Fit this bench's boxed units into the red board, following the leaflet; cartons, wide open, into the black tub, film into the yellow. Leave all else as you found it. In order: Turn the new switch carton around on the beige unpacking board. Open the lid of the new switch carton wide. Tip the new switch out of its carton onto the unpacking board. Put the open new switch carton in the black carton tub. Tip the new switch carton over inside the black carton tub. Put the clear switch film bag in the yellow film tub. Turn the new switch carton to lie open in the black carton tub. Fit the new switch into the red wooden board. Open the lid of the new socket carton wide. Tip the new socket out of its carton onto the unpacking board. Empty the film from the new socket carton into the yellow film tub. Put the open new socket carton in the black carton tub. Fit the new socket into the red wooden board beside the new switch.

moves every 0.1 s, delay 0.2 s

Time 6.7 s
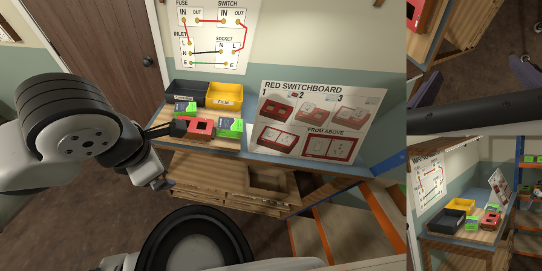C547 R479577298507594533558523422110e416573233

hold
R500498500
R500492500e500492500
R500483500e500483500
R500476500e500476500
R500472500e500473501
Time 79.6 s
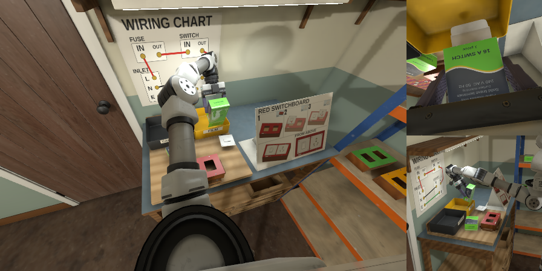C547 R521607391516581444596501529086e489551336

hold
R501499496509500502500e480480489
R503497491518500505500e463463477
R503493486524500507500e457457469
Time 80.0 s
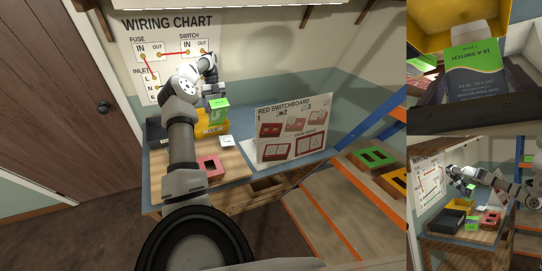C547 R521608391516582445596501529086e489551336

R504493486525500508500e462464469
R504494487525500508500e466470469
R504494487525500507500e471475471
R504496486525500507500e474482473
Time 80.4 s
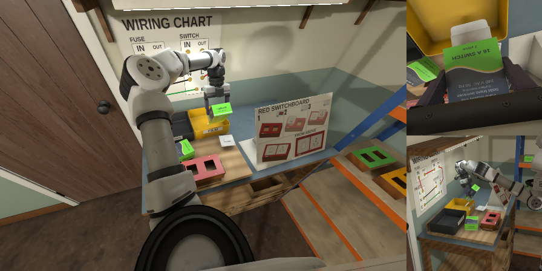C547 R523606386506597475596501529086e474537326

R504498486525500507500e476489477
R504500487525500507500e479495482
R504501487525500507500e482497485
R503502486524501507500e485500489
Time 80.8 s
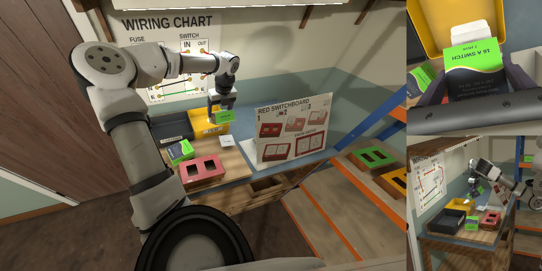C547 R524604381496599512596501530086e463528314

R502501487524502507500e487504493
R496501491521504506500e483509494
R488501495517508505500e476516491
R475502500511515503500e457533483
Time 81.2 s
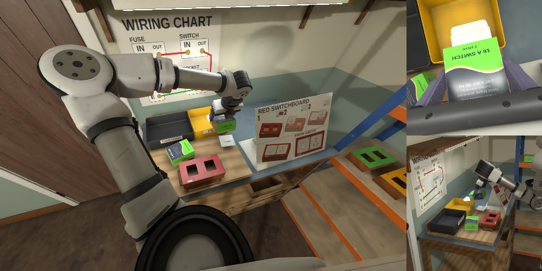C547 R525604375487587548596500527086e455529309

R464504506505522501500e441553473
R457505510502525500500e441553462
R455505510501525500500e452540455
R456504509501525500500
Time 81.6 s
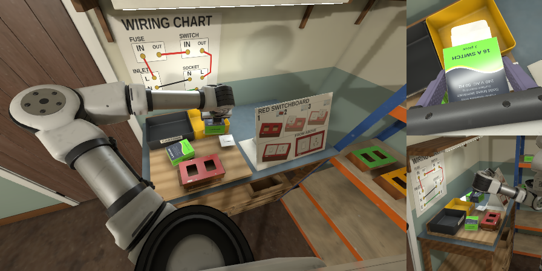C547 R514605376497581558600500504086e440541303

R457504508501526500500
R456505508501526500500
R456504508500526500500
R456504508500526501500
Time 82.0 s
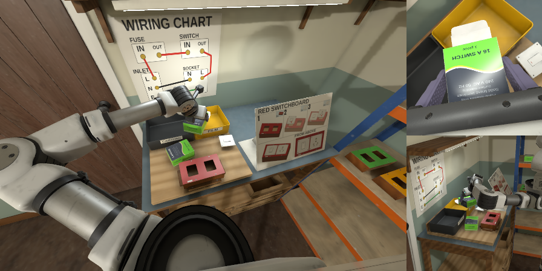C547 R497607379519580556595500468086e423556284

R456504507501526501500
R456505507501526500500
R456505506500526500500
R456504506500526500500
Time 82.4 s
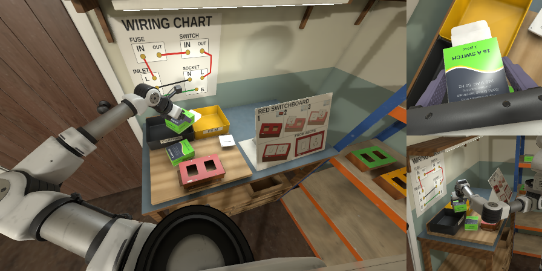C547 R478609382538580546577500436086e418569274

R456504506501526501500
R456504506501526501500
R457505506500525501500
R470503504500518500500
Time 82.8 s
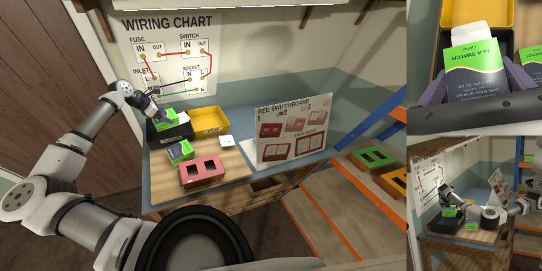C547 R460611384553579530549500413086e418579277

hold
R498500500
hold
hold
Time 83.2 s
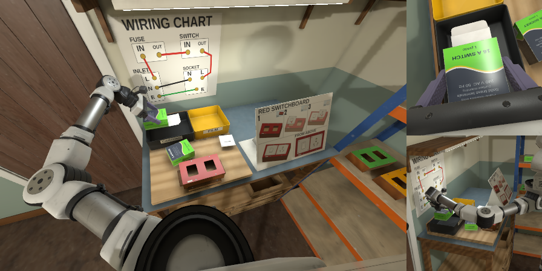C547 R450612385559579519530500405086e421580286

R500512500
R501522499
R501529499
R501528499
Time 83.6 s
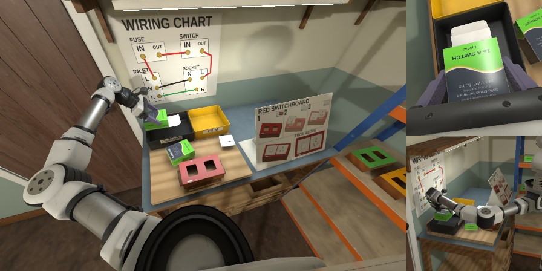C547 R450615385558579519530500405086e421581286

R501527499
R501525499
R501520500
R500516500
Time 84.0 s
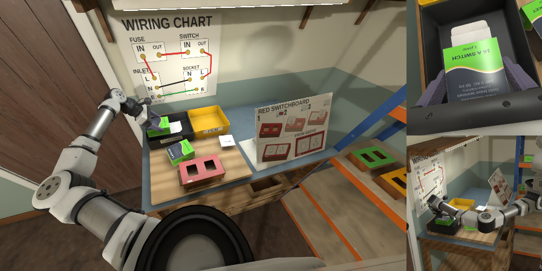C547 R451626385558579519530500405086e421587284

R500514500500500499500
R500513500
R500509500
R500503500501500500500
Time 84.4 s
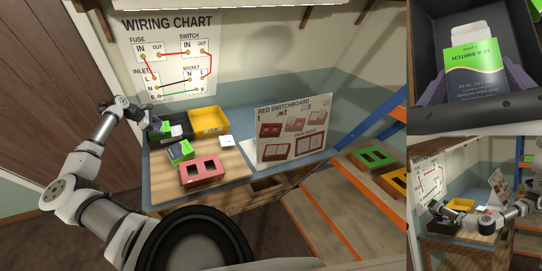C547 R451633385559579519530500405086e422591284

hold
hold
R500500500500501500510
R500500500500501500508
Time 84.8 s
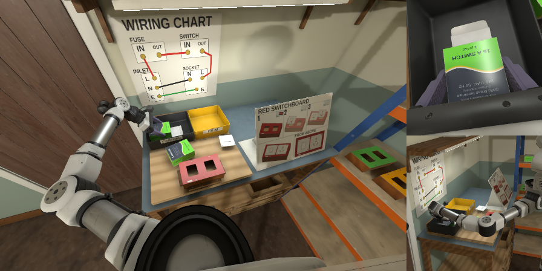C547 R451635385559578519530501405086e422593283

hold
hold
hold
hold
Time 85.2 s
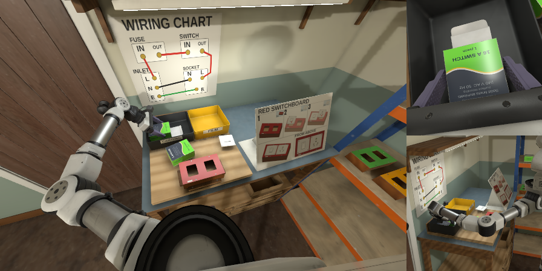C547 R451635385559578519529501404095e422593284

R500497500
R500487500
R501476500
R505475501498499505500
R510483502496500511500
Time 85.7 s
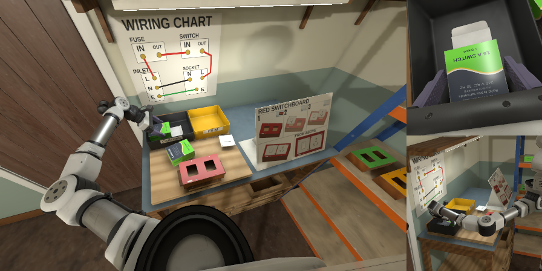C547 R451633384559578519529501404094e422592284

R516492505495500517500
R520499506494500521500
R522501507493499524500
R522501507493499525500
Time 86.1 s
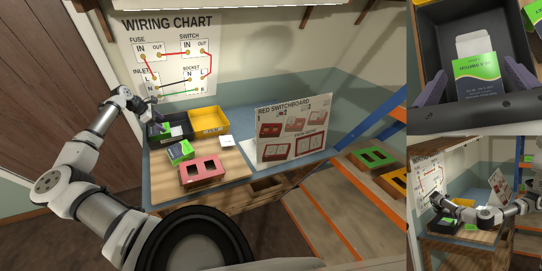C547 R454625386548586515530500404094e422582287

R522500506493500525500
R520500505493500523500
R513499504495500515500
hold
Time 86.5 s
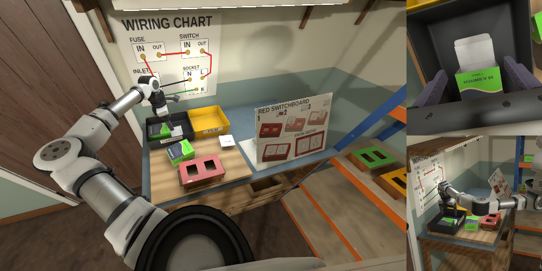C547 R463626388516599506530501405094e428568299

hold
hold
hold
R502501499501483497460
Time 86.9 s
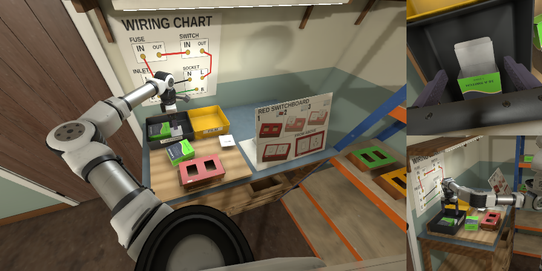C547 R466625389502600501530501404094e433563304

R503501499503466494460
R502501499505457493460
R502500499505457494500
R502500499506457494460
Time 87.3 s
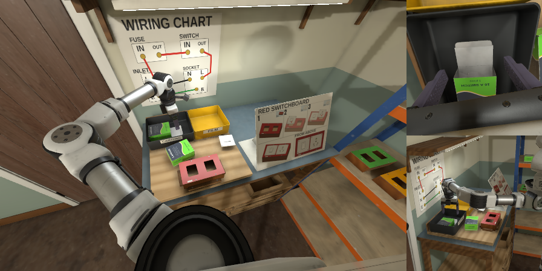C547 R467626389505600504551501414094e432564303

R501500499507457495460
R500501500507457496464
R500501500508458497500
R501501501508458498500
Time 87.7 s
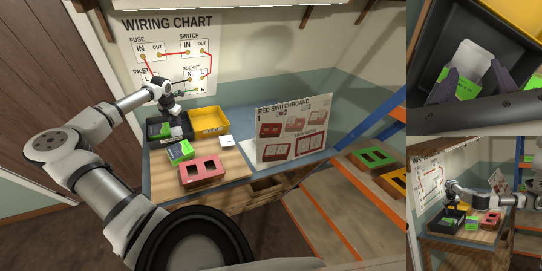C547 R468626389506598517591501459054e428562297

R500501500508458498500e501492498
R499502501509458499500
R498503500509458501500
R498503500508458502500
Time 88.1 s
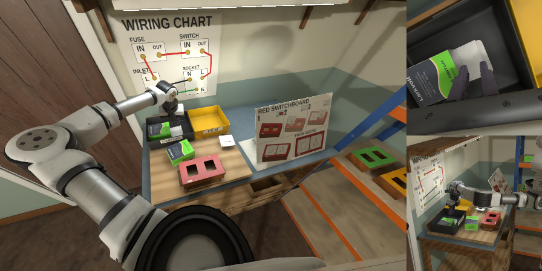C547 R468626389495596528598500518020e428558294

R499503499508458503500
R498504499508458504500
R499504499508458505500
R498504499507459506500
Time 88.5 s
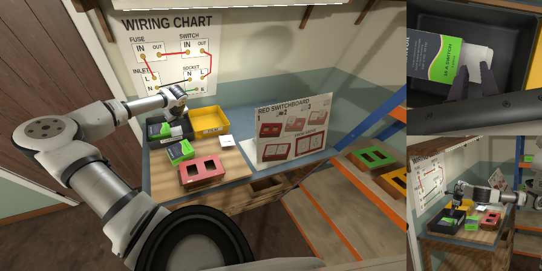C547 R467627389474592530572497570020e432554299

R499504498505459507500
R499504497504459508500
R500505496503458509500
R500505495501459509500
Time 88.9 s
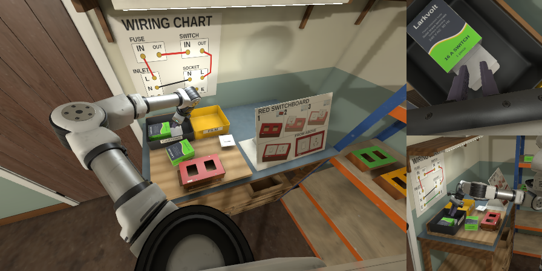C547 R466629388452586517522493597020e441554310

R502504495500462508500e533508528
R502502497500475506500e526498518
R501500499
hold
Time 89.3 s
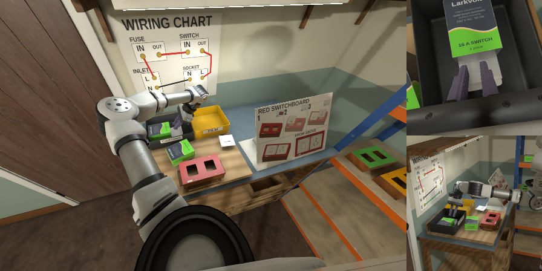C547 R466631386440579486466490594020e453558323

hold
R495504499500500500500
R491509498499500501500
R488511496499500502500
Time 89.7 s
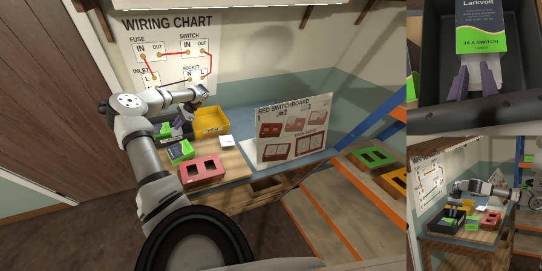C547 R466631386439577481458489590020e456557325

R489511497500500502500
R490510497
R491509497500500501500
R492508498
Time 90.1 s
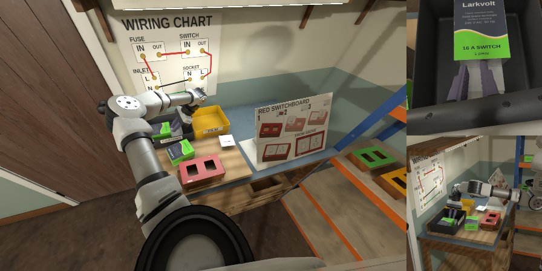C547 R462635385437576480458489590020e455559324

R493508498
R494507498
R494507498
R493507498
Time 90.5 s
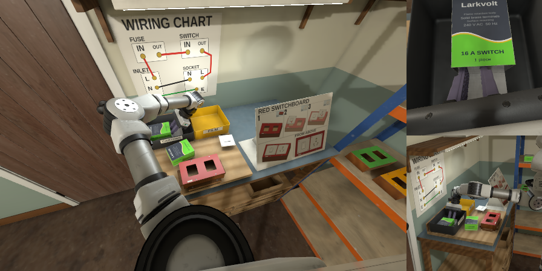C547 R459638384437575480459489590020e453560323

R493507498
R496504499
hold
hold
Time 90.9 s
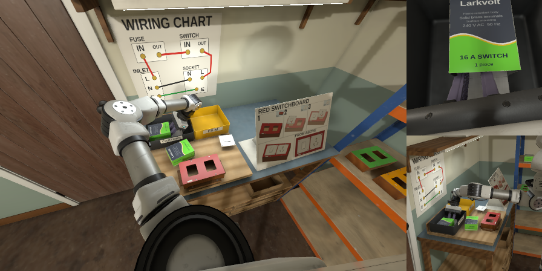C547 R456641383437575480458489590020e452561322

hold
hold
R498500500499500501480
R496500499499500503500
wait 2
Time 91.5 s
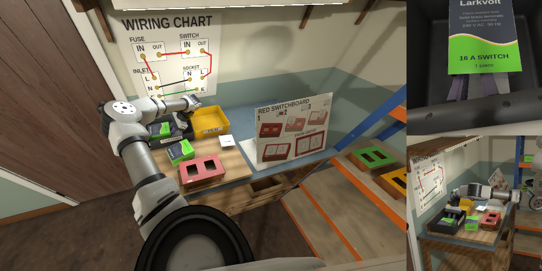C547 R456641383436575480459489590020e452562322

R500500500
hold
hold
hold
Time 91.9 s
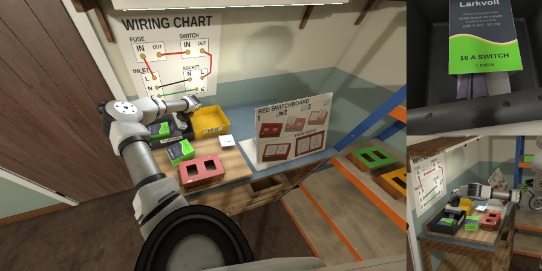C547 R455641383435573480459488590001e452562323

hold
R503499501500500498500
R507498502501500497500
R509497503501500496500
R509497503501500496500
R508497503501500495500
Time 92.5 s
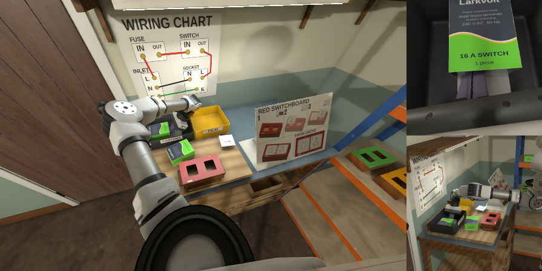C547 R456641383437575480459489590001e452561323

R508496503501500495500
R509496503501501494500
R509496504501502494500
R510496504501503494500
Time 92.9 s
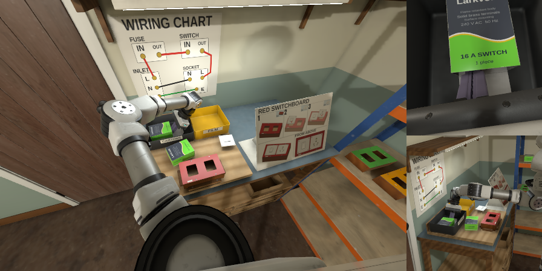C547 R460640384442579481458490590001e452561322

R510495504500503494500
R509495504500503493500
R508495505500502493500
R505497503
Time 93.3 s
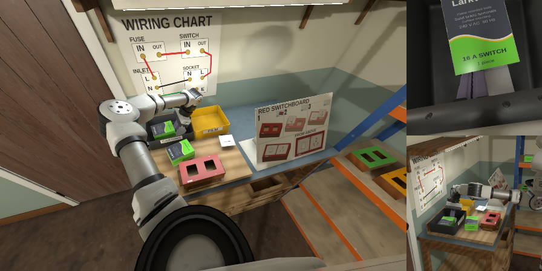C547 R464638386448584484460493591001e451560321

R503499501
R501500500
hold
hold
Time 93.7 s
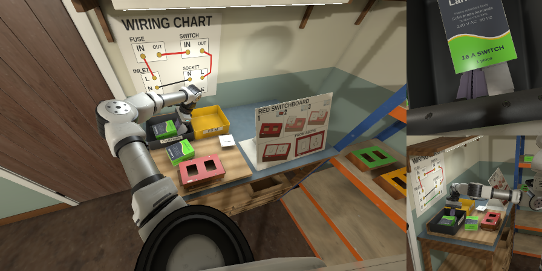C547 R466637387453587485461495592001e450560321

R505500501501501496500
R509500503501502493500
R512499504501503491500
R513499504502503491500
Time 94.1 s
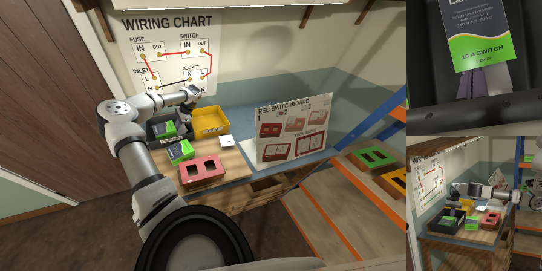C547 R467637387456589486462496592001e449560320

R512499503502502491500
R511498503502502492500
R511497503501502492500
R511496504501503492500
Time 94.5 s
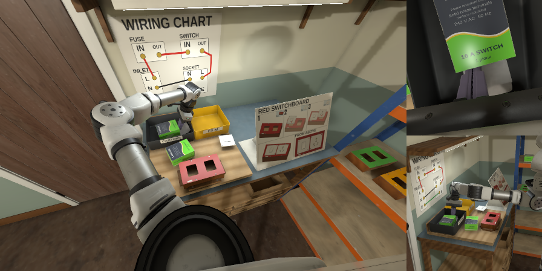C547 R472636389467594489465498594000e447561319

R511495504502503492500
R510494503502502492500
R510494502502502493500
R509495503501502493500
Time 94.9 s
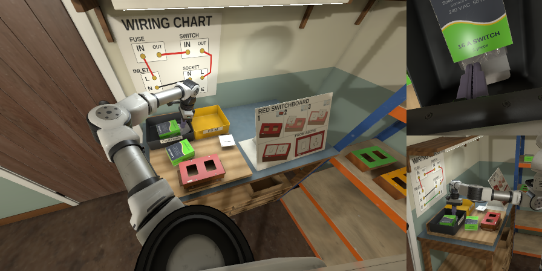C547 R476635390476597492468500595000e446562318

R507497502
hold
hold
hold
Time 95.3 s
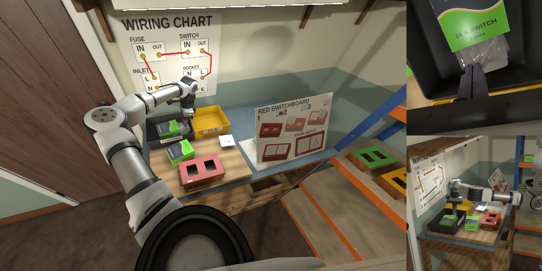C547 R480633391484599494470501595000e445562317

R500499500
R502495501500501499500
R504490501
R505487502501500498500
R505487502
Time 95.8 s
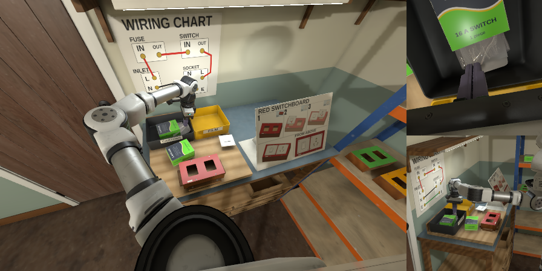C547 R480632392485599494470501596000e445562317

R505487502
R506486503
R507486503
R507486503499500501500
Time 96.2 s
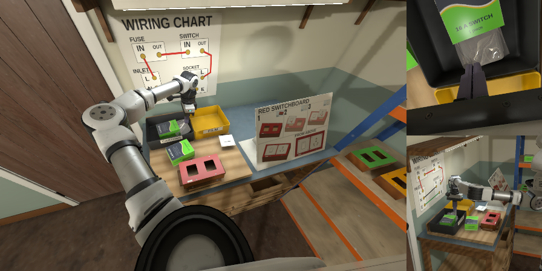C547 R482627392486599495470501595000e446560317

R507485503499500503500
R508484504499500504500
R508484504499500504500
R508483504499500504500
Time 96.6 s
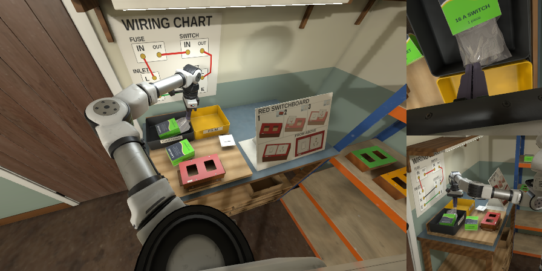C547 R485621394485599494470501596000e449557319

R507481503499500505500
R507480503498500506500
R506478503498500506500
R506475503498500507500
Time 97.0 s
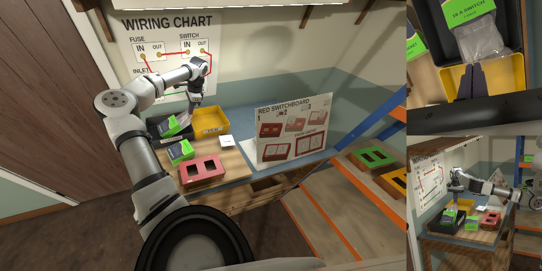C547 R488613395478597493470500596000e455553322

R505473502498500508500
R505474502498500507500
R503483501498500505500
R501493500499500502500
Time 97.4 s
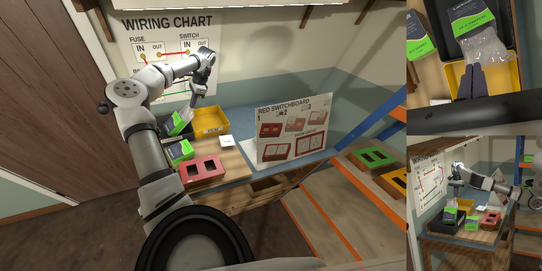C547 R490603397469595490470500595000e462547325

hold
hold
hold
R501498501
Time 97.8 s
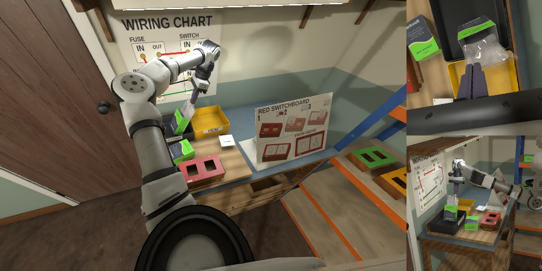C547 R491599397465593488470501596000e466545326

R503494502500500501500
R504492503
R504492503500501501500
R504492503499501501500
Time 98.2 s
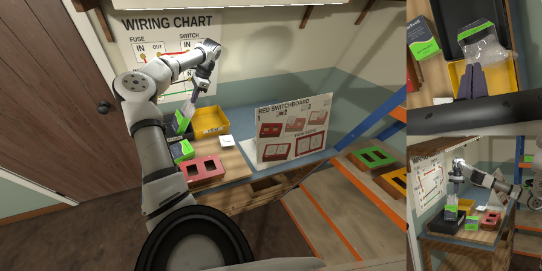C547 R492597397464593488470500595000e467545326

R504492503499501502500
R505492502500501502500
R505491502500502501500
R506490503500504501500
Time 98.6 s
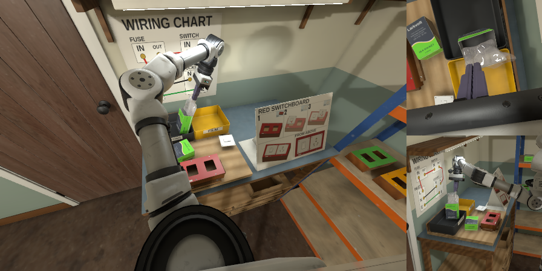C547 R494594399462592488472501596000e470544327

R508490504500506502500
R510489504500507502500
R509488503499507502500
R509487503499508502500
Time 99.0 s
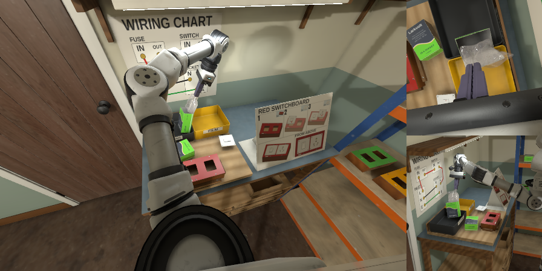C547 R496590400460591491478500597000e473542328

R509489503500508501500
R506493502500505501500
hold
hold
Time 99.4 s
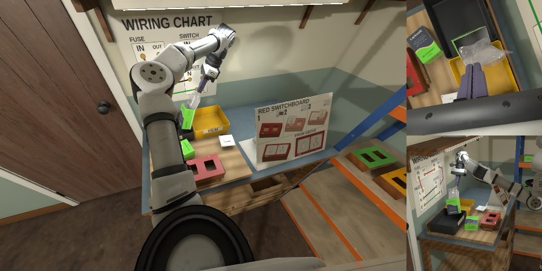C547 R500585401458590494488501599000e477540328

hold
hold
hold
hold
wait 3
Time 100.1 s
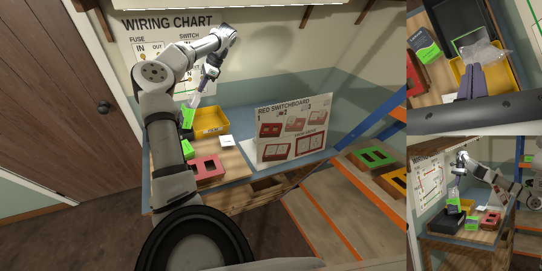C547 R500585401457590494489501599000e478540329

hold
hold
hold
hold
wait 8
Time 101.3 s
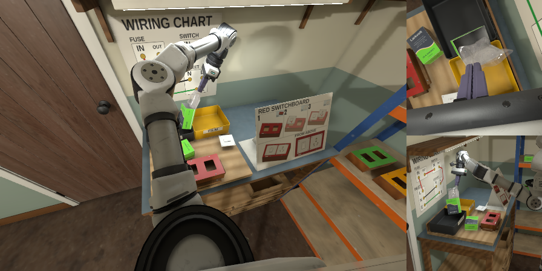C547 R500585401457590494489501599000e478540329

hold
hold
hold
hold
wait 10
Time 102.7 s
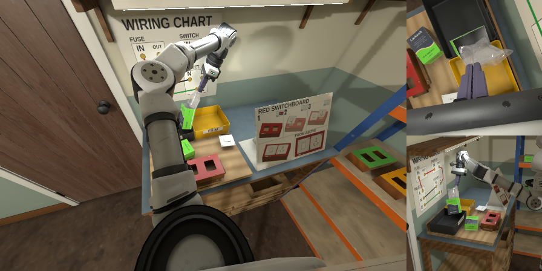C547 R500585401457590494489501599000e478540329

hold
hold
hold
hold
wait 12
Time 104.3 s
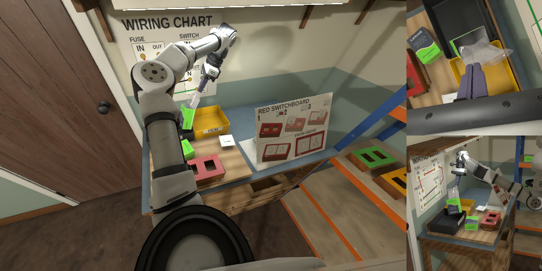C547 R500585401457590494489501599000e478540329

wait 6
R494499498
R488499496500499499500
R484499495500498499500
R484499495500498499500
